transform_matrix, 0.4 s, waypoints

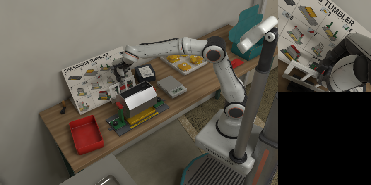R 697 216 176, 1 1 -100, 95 -32 0, 0, tips 21 54 177, 33 74 178, 8 76 177, -14 59 80, -31 59 73. Base. Camera -299 1076 1218, 53 -53 -66, -75 -66 -7
matrix: 0.318 0.948 0.006 0.697 0.948 -0.318 0.008 0.216 0.010 0.003 -1.000 0.176; gripper: 0.000; thumb: 0.021 0.054 0.177; index: 0.033 0.074 0.178; middle: 0.008 0.076 0.177; ring: -0.014 0.059 0.080; little: -0.031 0.059 0.073
base: 0.000 0.000 0.000

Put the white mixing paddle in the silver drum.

matrix: 0.317 0.949 0.004 0.687 0.949 -0.317 0.008 0.218 0.008 0.001 -1.000 0.250; thumb: 0.024 0.080 0.167; index: 0.030 0.060 0.173; middle: 0.008 0.066 0.172; ring: -0.014 0.061 0.079; little: -0.030 0.059 0.073
